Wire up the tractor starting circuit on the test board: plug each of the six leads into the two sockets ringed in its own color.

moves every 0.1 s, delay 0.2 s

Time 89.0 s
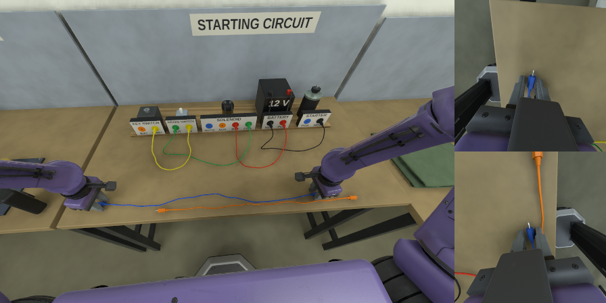C552 R580648315510599502515500401024e581515285 L386649305490600501506500600024e393522262 E495553

L500500500
hold
R500500500
hold
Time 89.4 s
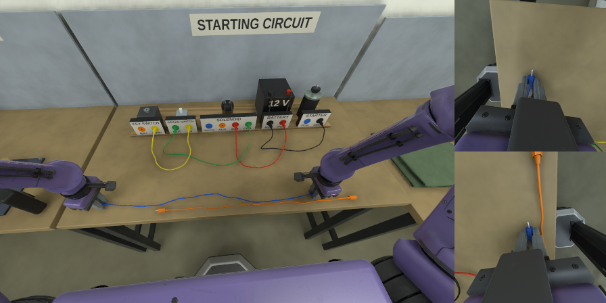C552 R580648315510599502515500401013e580515285 L386649305490600501506500600013e393522262 E495553

hold
R500489503500499500500 L504489502500502500500
R499478507500497500500 L509478505501503500500
R500468515499492500500 L520465513503508500500e507484479
R502465522498487500500 L532460522506513500500e507484479
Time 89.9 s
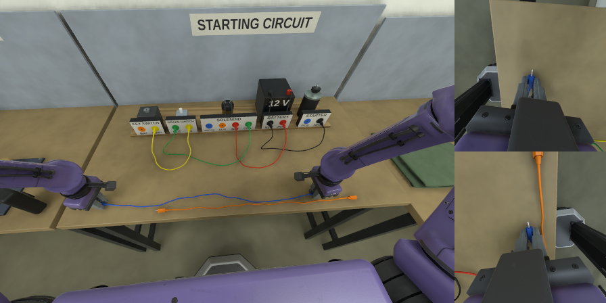C552 R580646316510599502516500401013e582514282 L387646306490600501507499600013e394520260 E495553

R504468531497481500500 L545464533508519499500
R507474538497477499500 L555474542509523498500
R509483543497474499500e525516503 L561485548509525497500
R511489546497473498500e523521511 L564493552510526496500
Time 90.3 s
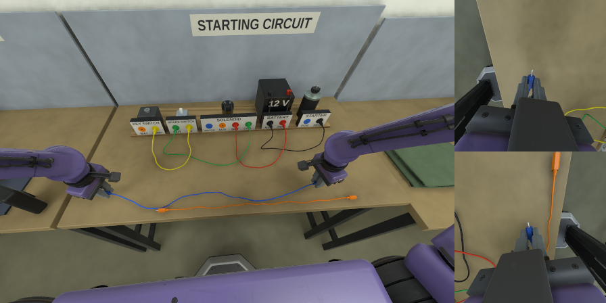C552 R580636325510599501533498406013e590514277 L399635315492599510524492597013e396516257 E495553

R512494547497472498500 L566497552510527494500
R513496547497472498500 L567498552510527493500e499518531
R513498548497473498500 L567499551510527493500e498523532
R513499548498473497500 L567499552510527492500e498527534
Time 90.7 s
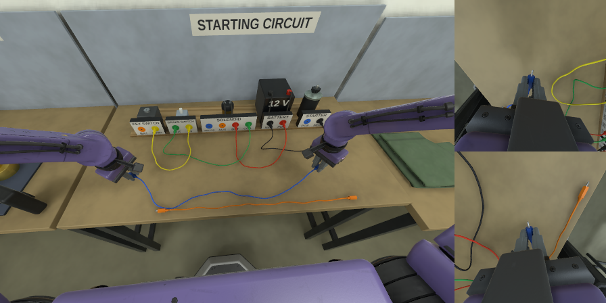C552 R584633339512599501559493420013e596521280 L419633330501598521550482585013e398519264 E495553

R512499548498473497500 L568499552509526491500e498531535
R513499548499473497500 L568499551509526491500e499535537
R513498548499473497500 L568498551508526490500
R513499548499473497500 L568498550507527490500
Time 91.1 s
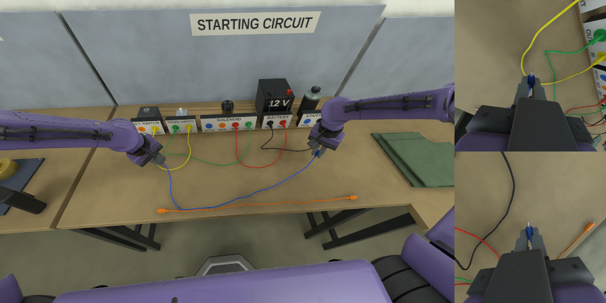C552 R588633354514599502580489441013e599529288 L440633346515595528570470565013e398528275 E495553

R512499548499472497500 L567498550507527489500
R511501549499472496500 L566500550506527489500
R510503549499472496500 L561502551505526489500
R509505549500473496500e490531525 L555505551504526489500
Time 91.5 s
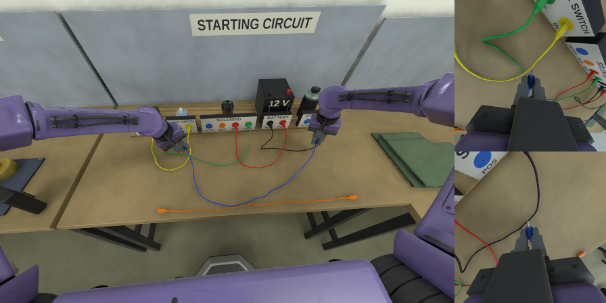C552 R592632369516599505594486468013e598537295 L461632362533591527582458540013e400542288 E495553

R507508547500475497500e488533524 L542509548504524489500
R505511544501477497500e487534523 L529512542503522490500
R502512536501482497500 L516513533502517491500
R499510527501486498500 L507512524501512493500
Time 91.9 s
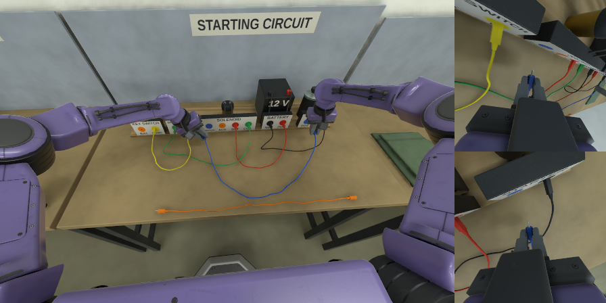C552 R594635384518598509598482495013e594547303 L477634377549585518584448516013e409560299 E495553

R499506517 L502509514501507496500
hold
hold
R500500500
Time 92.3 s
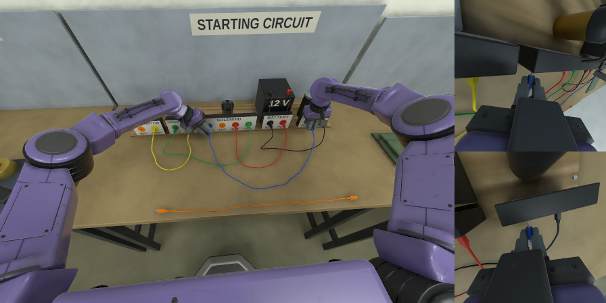C552 R594637391519598511598480507013e590553307 L479637383555582514582443506013e415570302 E495553

hold
hold
R499500503 L498500503
R499499506 L498500506
R499499509 L498500510
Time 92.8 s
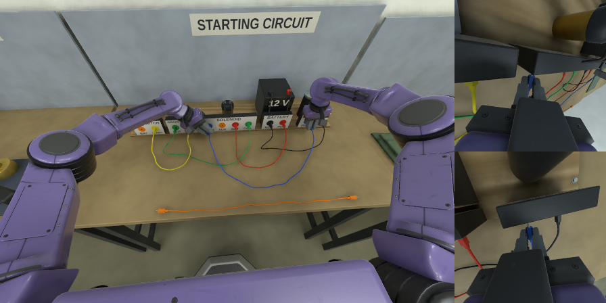C552 R594637392519598512598480507013e590553307 L479637384555582514582444506013e415570302 E495553

R499500511501500500500 L499501511
R499501512 L500500512501499500500
R499500512502500500500 L499500513
R499500513502499500500 L498500514502498500500
